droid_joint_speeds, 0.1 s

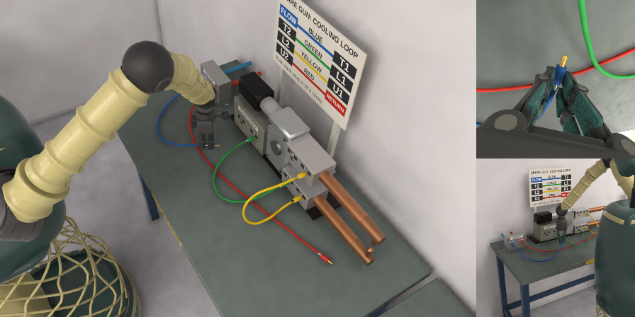R joints 132 6 25 105 -37 -38 77, 708 -50 73, -2 -1 -100, -54 -84 2, 14. Torso joints 647. Camera 228 -1034 1321, 34 54 -78, 85 -52 1

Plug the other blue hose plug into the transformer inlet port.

[-0.36, 0.15, 0.36, -0.53, -0.40, -0.45, -1.13, 1.00, 0.008]
